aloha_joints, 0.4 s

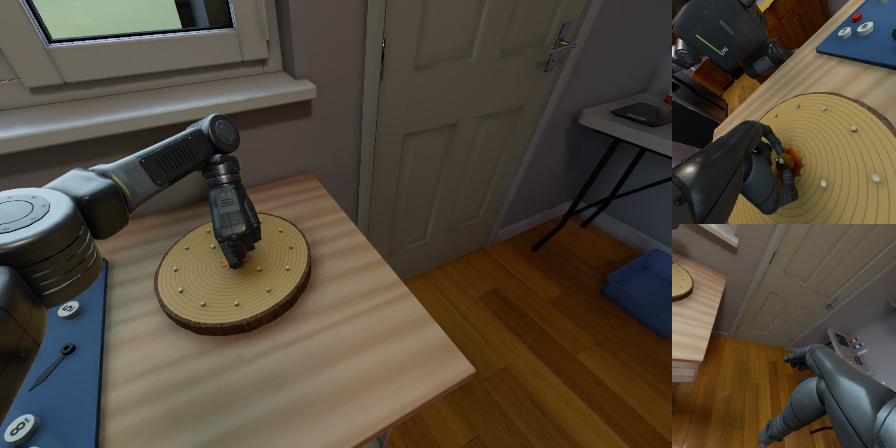R joints 169 81 -89 114 -72 115 -142, 300 -380 361, 0 0 -100, 100 0 0, 96, tips 15 -12 123, 21 106 124, 4 106 125, -13 107 122, -28 104 102. L joints 103 20 -100 38 124 -113 -135, 577 219 34, 0 0 -100, 91 40 0, 12, tips 18 -28 107, 18 -66 108, 7 -45 62, -10 -43 56, -22 -42 51. Torso joints 158. Base. Head 3 29. Camera 187 3 463, 75 5 -66, 5 -100 -1
[1.802, 0.357, -1.739, 0.663, 2.157, -1.967, -2.354, 0.13, 0.018, -0.028, 0.107, 0.018, -0.066, 0.108, 0.007, -0.045, 0.062, -0.010, -0.043, 0.056, -0.022, -0.042, 0.051, 2.955, 1.410, -1.561, 1.993, -1.253, 2.014, -2.483, 1.00, 0.015, -0.012, 0.123, 0.021, 0.106, 0.124, 0.004, 0.106, 0.125, -0.013, 0.107, 0.122, -0.028, 0.104, 0.102, 0.158, 0.000, 0.000, 0.000, 0.052, 0.510]

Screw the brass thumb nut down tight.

[1.802, 0.459, -1.724, 0.773, 2.252, -1.814, -2.060, 0.20, 0.017, -0.023, 0.107, 0.017, -0.071, 0.108, 0.007, -0.044, 0.067, -0.010, -0.041, 0.059, -0.022, -0.040, 0.053, 2.954, 1.412, -1.562, 1.997, -1.254, 2.012, -2.482, 1.00, 0.015, -0.012, 0.123, 0.021, 0.106, 0.124, 0.004, 0.106, 0.125, -0.013, 0.107, 0.122, -0.028, 0.104, 0.102, 0.159, 0.000, 0.000, 0.000, 0.053, 0.509]
